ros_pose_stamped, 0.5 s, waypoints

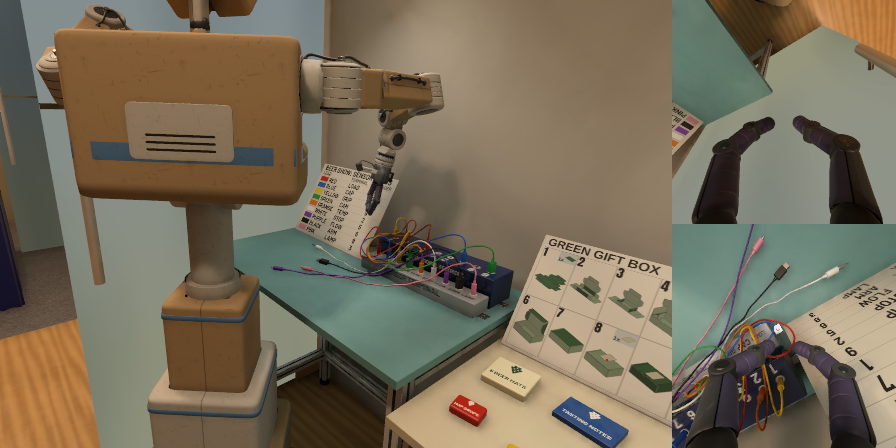R 413 -384 1024, -4 24 -97, 99 15 0, 21, tips 0 -19 146, 0 19 147. L 342 198 1130, 33 10 -94, -27 96 1, 20, tips 0 18 146, 0 -18 147. Base. Camera -833 -297 1352, 96 2 -29, 3 -100 3
right_pose: {position: {x: 0.4127, y: -0.3839, z: 1.0241}, orientation: {x: -0.648, y: -0.751, z: -0.081, w: 0.094}}
right_gripper: {position: 0.0208}
right_thumb: {thumb_x: 0.0000, thumb_y: -0.0187, thumb_z: 0.1464}
right_index: {index_x: 0.0000, index_y: 0.0187, index_z: 0.1466}
left_pose: {position: {x: 0.3416, y: 0.1985, z: 1.1303}, orientation: {x: -0.133, y: 0.976, z: 0.027, w: 0.171}}
left_gripper: {position: 0.0204}
left_thumb: {thumb_x: 0.0000, thumb_y: 0.0185, thumb_z: 0.1462}
left_index: {index_x: 0.0000, index_y: -0.0185, index_z: 0.1467}
base: {forward: 0.0000, left: 0.0000, turn_left: 0.000}

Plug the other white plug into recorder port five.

right_pose: {position: {x: 0.4321, y: -0.3182, z: 1.0022}, orientation: {x: -0.773, y: -0.543, z: -0.269, w: 0.188}}
right_gripper: {position: 0.0210}
right_index: {index_x: 0.0000, index_y: 0.0192, index_z: 0.1464}
left_pose: {position: {x: 0.3419, y: 0.1987, z: 1.1302}, orientation: {x: -0.134, y: 0.976, z: 0.027, w: 0.171}}
left_gripper: {position: 0.0206}
left_thumb: {thumb_x: 0.0000, thumb_y: 0.0193, thumb_z: 0.1462}
left_index: {index_x: 0.0000, index_y: -0.0188, index_z: 0.1460}
base: {forward: 0.0001, left: 0.0001, turn_left: 0.000}
